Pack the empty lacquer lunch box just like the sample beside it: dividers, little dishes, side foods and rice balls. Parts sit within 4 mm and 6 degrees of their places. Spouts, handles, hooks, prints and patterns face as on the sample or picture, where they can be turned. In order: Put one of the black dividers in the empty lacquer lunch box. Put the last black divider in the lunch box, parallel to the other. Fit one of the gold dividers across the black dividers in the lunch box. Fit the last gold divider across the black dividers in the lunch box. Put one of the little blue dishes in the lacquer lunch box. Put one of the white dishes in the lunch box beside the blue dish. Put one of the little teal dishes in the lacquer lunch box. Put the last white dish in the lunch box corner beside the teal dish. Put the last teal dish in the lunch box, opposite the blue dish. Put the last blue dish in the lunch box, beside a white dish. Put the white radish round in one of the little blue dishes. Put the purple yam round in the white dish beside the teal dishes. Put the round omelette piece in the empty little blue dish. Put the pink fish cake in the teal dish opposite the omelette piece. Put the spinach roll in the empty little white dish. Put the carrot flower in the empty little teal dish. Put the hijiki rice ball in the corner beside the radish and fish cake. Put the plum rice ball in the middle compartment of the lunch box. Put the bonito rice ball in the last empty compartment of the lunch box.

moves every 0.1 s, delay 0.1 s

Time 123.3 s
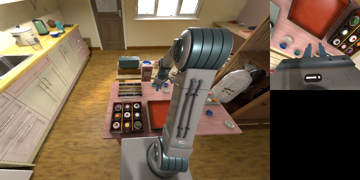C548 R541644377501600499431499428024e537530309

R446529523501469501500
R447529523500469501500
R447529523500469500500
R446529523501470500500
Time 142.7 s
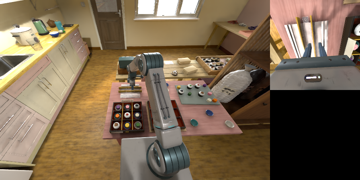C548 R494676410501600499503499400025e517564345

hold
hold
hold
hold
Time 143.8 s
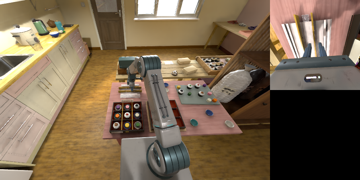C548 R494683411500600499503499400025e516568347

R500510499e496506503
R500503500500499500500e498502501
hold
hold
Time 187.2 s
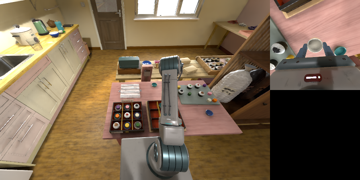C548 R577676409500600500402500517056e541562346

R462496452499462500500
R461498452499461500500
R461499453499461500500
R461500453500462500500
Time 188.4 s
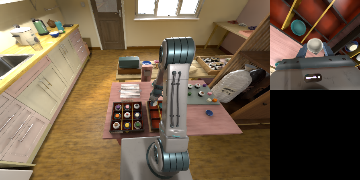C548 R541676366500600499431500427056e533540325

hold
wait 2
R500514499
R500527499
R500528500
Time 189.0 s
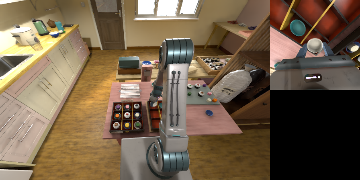C548 R541682366500600499431500427056e534543330

R500520500
R500510499
R500503500500500500508
R500501500
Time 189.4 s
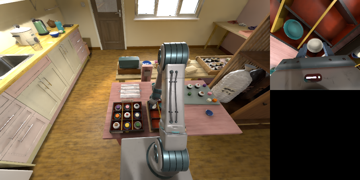C548 R541687366500600499431499427059e535547334

hold
hold
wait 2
R500488500e495492492
R500476502e494485484
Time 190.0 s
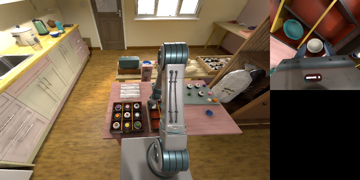C548 R541687366500600499431499427064e534546332

R502473511e496487485
R505478525500500500503e498495494
R508486542e500506507
R509493553e501516518
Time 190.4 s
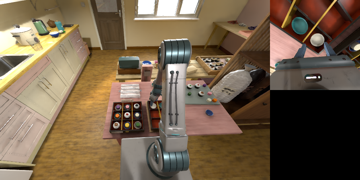C548 R543677373500600499431500427067e533543330

R510498559e503524524
R510500561e504528527
R511500560e505531527
R511500560e505534527
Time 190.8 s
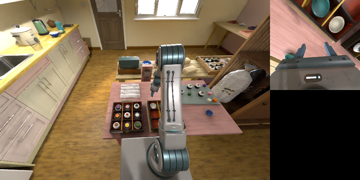C548 R547676398500600499431499427067e535555341

R511501560e506539527
R511502560e508544527
R510508557e509550527
R509515551e509555525
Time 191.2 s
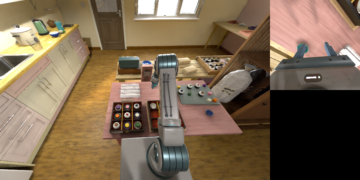C548 R552676423500600498431499428067e538574353

R506521534
R503521517
R501513505
hold
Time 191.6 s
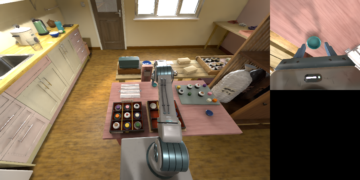C548 R554685435500600498431499428067e540589358

hold
hold
hold
hold
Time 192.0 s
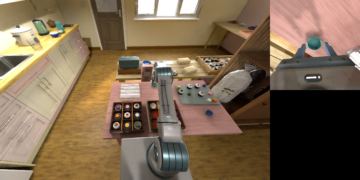C548 R554685436500600499431500428067e540588358

hold
R501504500
R502508500
R502510500
R501508500
R500505500
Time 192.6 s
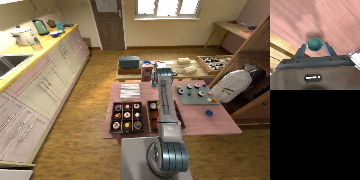C548 R555688436500600499431500428067e541591358

hold
hold
R500500500500500500497
R500500500500500500496
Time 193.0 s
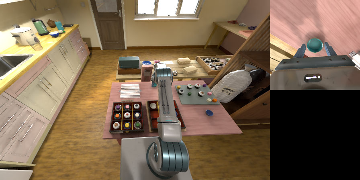C548 R555689436500600499431500428067e541591359

hold
R500499499500500500497
hold
R500500500500500500497
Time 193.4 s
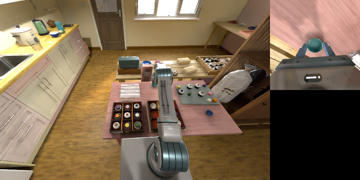C548 R555689435500600499431500428060e541591358

hold
R500500500500500500497
hold
hold
hold
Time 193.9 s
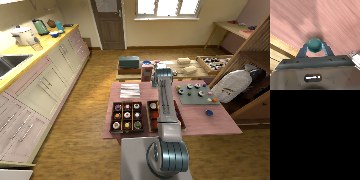C548 R555689435500600499431500428056e541591358

hold
R500488500
R500475497
R498467484
R496468469
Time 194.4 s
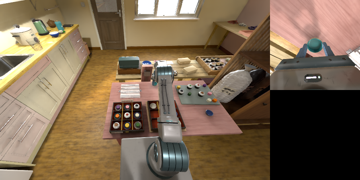C548 R555681433500600499431500428056e540582356

R494477454
R492488444
R491496439
R491498438e492460471
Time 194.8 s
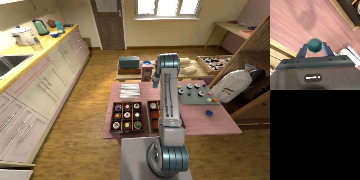C548 R551674411500600500431500427056e537560344

R492500438e493465472
R492500438e496469472
R492500438e497471473
R492500438e498474473
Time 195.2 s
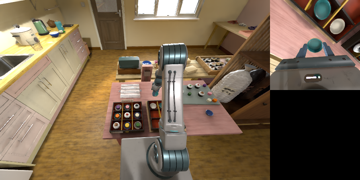C548 R548674385500600500431500427056e535546332

R492500438e499477473
R492500439e499479473
R492500441e499481475
R493502445
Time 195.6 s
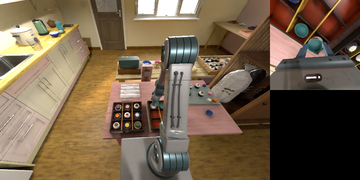C548 R544674359500600500431500427056e534536321

R494505457
R497507471
R498505486
hold
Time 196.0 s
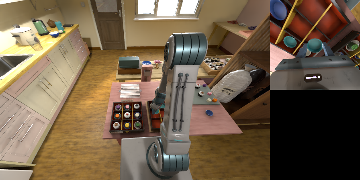C548 R542676346500600500431500427056e535534317

hold
hold
hold
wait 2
R501508499
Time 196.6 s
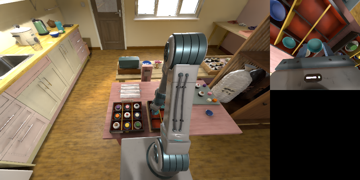C548 R542676346500600499431500427056e535534318

R502517498
R502522499
R501521500
R500516500
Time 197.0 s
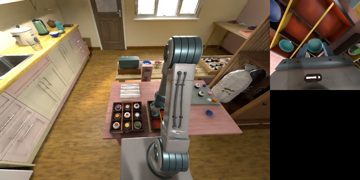C548 R542684345500600499431499427056e538540325

R500511500
R500506499
R500502500500500500508
hold
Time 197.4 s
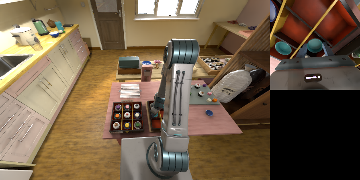C548 R542687345500600499431499427064e539542328

hold
hold
R500490499
R500480500
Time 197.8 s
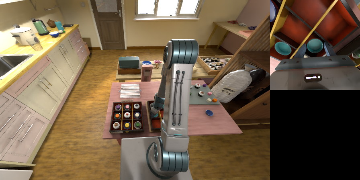C548 R542686345500600499431499427064e538541327

R499470500
R500466500
R500470500
R500478500
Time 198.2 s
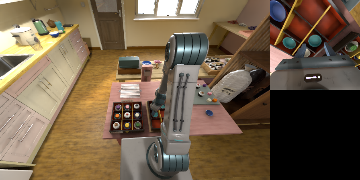C548 R542673345500600499431500427064e535532315

R500489500
R500496500
hold
hold
hold
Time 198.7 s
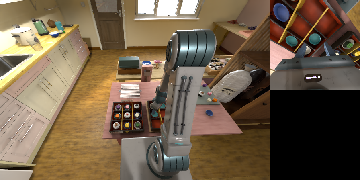C548 R542670345500600499431499427064e534530311

B499500503
B498500509
B497500518
B496500526
B495500533
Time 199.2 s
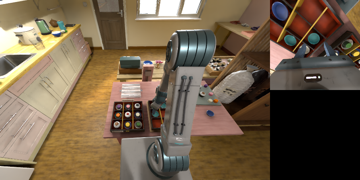C548 R542670345500600499431499427064e534530311

B494500539
B493500545
B491500550
B490499556
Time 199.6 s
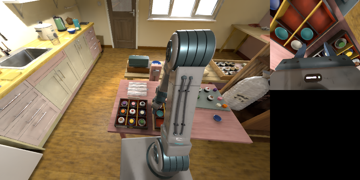C548 R542670345500600499431499427064e533530311

B490499562
R499500500 B489499567
B488499570
B487499575
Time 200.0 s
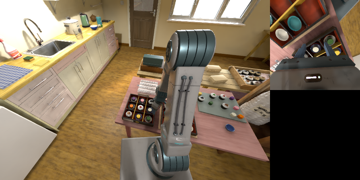C548 R542670345500600499431499427064e533530310

B487499579
B487499582
B486499584
B485499586
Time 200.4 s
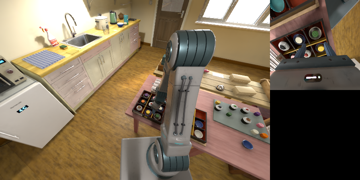C548 R542670345500600499431499427064e532530310

B485499587
B486499588
B486498588
B486498587
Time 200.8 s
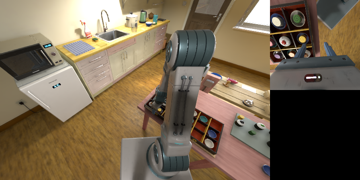C548 R542670345500600499431499427064e532530311

B485498585
R500500500 B486499582
B486499580
B487499578
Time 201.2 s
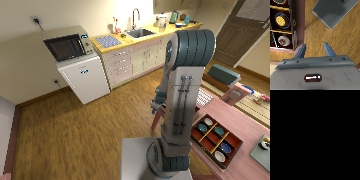C548 R542670345500600499431499427064e532531311

B487499575
B488499570
B489499565
B490499561
